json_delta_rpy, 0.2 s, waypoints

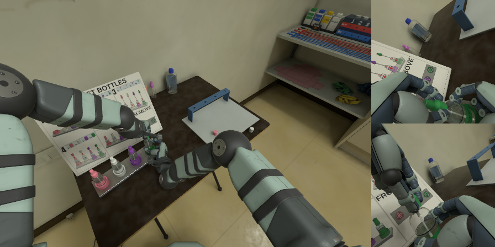R 548 164 53, 47 84 -25, 87 -49 0, 25, tips 13 18 105, 20 56 106, 5 56 105, -8 37 47. L 551 163 105, -1 2 -100, -100 -4 1, 13, tips 14 -26 104, 20 -50 105, 5 -53 105, -9 -36 47. Base. Head 0 48. Camera 133 1 659, 67 0 -75, 0 -100 0

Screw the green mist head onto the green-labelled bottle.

{"right": {"position": {"x": 0.3, "y": -0.1, "z": 0.2}, "grip": 0.13, "thumb": {"thumb_x": 1.9, "thumb_y": 29.5, "thumb_z": -10.1}, "index": {"index_x": -1.7, "index_y": -13.0, "index_z": -4.5}, "middle": {"middle_x": -0.5, "middle_y": -11.8, "middle_z": -4.0}, "ring": {"ring_x": 0.0, "ring_y": 0.0, "ring_z": -0.1}}, "left": {"position": {"x": 1.2, "y": 1.9, "z": -0.7}, "rotation": {"roll": -0.1, "pitch": 0.0, "yaw": -25.5}, "grip": 0.00, "thumb": {"thumb_x": 0.4, "thumb_y": -17.6, "thumb_z": -6.5}, "index": {"index_x": -1.5, "index_y": 8.7, "index_z": -3.0}, "middle": {"middle_x": 0.0, "middle_y": 8.8, "middle_z": -4.0}, "ring": {"ring_x": 0.0, "ring_y": 0.7, "ring_z": 0.4}}, "base": {"forward": -0.1, "left": 0.0, "turn_left": 0.0}}
